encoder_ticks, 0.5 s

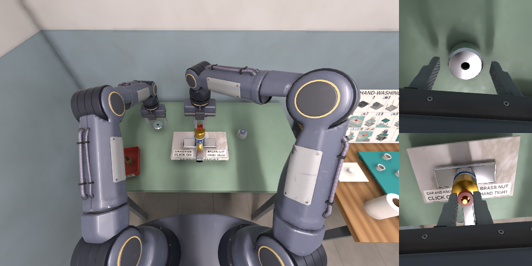R joints -21 41 15 81 -28 73 46, 482 -2 187, 0 0 -100, -2 -100 0, 23. L joints -4 58 -11 62 -12 61 5, 619 221 36, 0 -1 -100, 1 -100 1, 76. Torso joints 505. Base. Head 0 52. Camera 49 0 691, 61 0 -79, 0 -100 0
1810,2516,2222,2965,1730,2880,2573,23,2000,2704,1926,2754,1908,2738,2105,76,505,0,0,2048,2047,2640

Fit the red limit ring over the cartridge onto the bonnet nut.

1812,2523,2219,2973,1727,2866,2575,18,2005,2716,1926,2756,1908,2722,2106,76,505,0,0,2048,2046,2639
